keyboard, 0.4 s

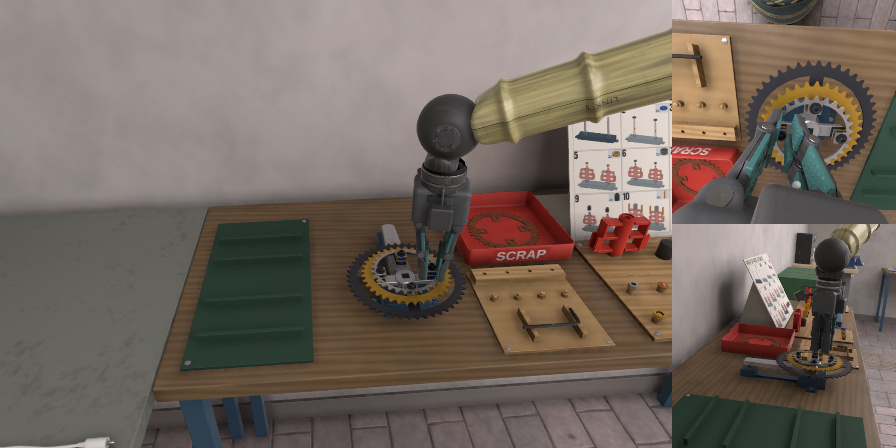R 147 463 592, 0 100 0, -99 0 17, 15. Camera 558, -1 55 84, 100 2 0

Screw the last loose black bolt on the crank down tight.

> d12 w4 q48
